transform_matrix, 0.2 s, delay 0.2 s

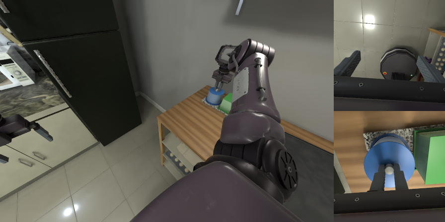R 376 -769 118, 0 -1 -100, -100 1 0, 16. L 587 181 185, 0 0 -100, 0 -100 0, 110. Base. Head -42 44. Camera 117 -58 554, 53 -48 -70, -67 -74 0
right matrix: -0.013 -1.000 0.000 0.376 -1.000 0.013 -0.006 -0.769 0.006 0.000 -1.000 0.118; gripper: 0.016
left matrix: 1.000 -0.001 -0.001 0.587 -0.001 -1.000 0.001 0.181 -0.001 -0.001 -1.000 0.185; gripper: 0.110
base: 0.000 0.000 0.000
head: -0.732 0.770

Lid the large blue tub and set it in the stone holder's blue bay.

right matrix: -0.014 -1.000 0.001 0.375 -1.000 0.014 -0.006 -0.769 0.006 -0.001 -1.000 0.117; gripper: 0.026
left matrix: 1.000 -0.001 0.000 0.587 -0.001 -1.000 0.001 0.180 0.000 -0.001 -1.000 0.185
head: -0.729 0.770
